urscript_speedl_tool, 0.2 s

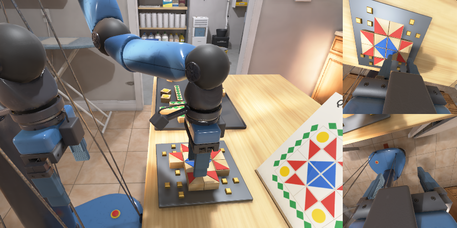R -182 298 270, 10 99 0, 2 0 -100, 94. L 62 338 343, 0 100 0, 14 0 -99, 42. Base. Camera 406, 1 52 85, 100 -1 0

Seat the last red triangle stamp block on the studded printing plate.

speedl(in_tool([0.000, 0.000, 0.000, 0.00, 0.00, 0.00]), a=5) # right
rq_move(0) # right
speedl(in_tool([0.075, -0.153, -0.051, 0.00, -0.02, -0.56]), a=5) # left
rq_move(133) # left
set_base([0.000, 0.000, 0.00])
